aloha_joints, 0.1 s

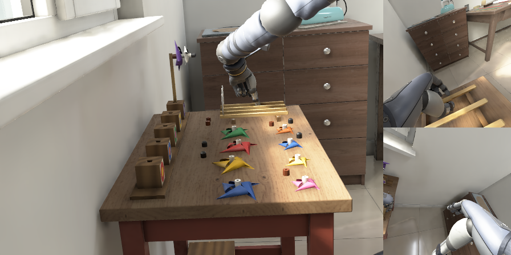R joints 77 49 -50 113 61 -99 50, 545 -226 419, 0 0 -100, 100 0 0, 96, tips 15 -12 123, 21 106 124, 4 106 125, -13 107 122, -28 104 102. L joints 55 16 -75 48 102 -46 -37, 592 28 28, -26 -20 -95, -59 81 -1, 8, tips 15 -30 125, 15 -63 125, 7 -44 74, -10 -40 66, -21 -39 60. Torso joints 717. Base. Camera -214 1243 393, 64 -71 -29, -76 -65 -8
[0.959, 0.283, -1.310, 0.839, 1.772, -0.810, -0.645, 0.08, 0.015, -0.030, 0.125, 0.015, -0.063, 0.125, 0.007, -0.044, 0.074, -0.010, -0.040, 0.066, -0.021, -0.039, 0.060, 1.335, 0.860, -0.881, 1.966, 1.061, -1.724, 0.872, 1.00, 0.015, -0.012, 0.123, 0.021, 0.106, 0.124, 0.004, 0.106, 0.125, -0.013, 0.107, 0.122, -0.028, 0.104, 0.102, 0.717, 0.000, 0.000, 0.000]

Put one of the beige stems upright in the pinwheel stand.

[0.952, 0.272, -1.305, 0.818, 1.774, -0.807, -0.664, 0.09, 0.015, -0.030, 0.125, 0.015, -0.063, 0.126, 0.007, -0.044, 0.074, -0.010, -0.040, 0.066, -0.021, -0.039, 0.060, 1.335, 0.860, -0.881, 1.966, 1.061, -1.723, 0.872, 1.00, 0.015, -0.012, 0.123, 0.021, 0.106, 0.124, 0.004, 0.106, 0.125, -0.013, 0.107, 0.122, -0.028, 0.104, 0.102, 0.717, 0.000, 0.000, 0.001]
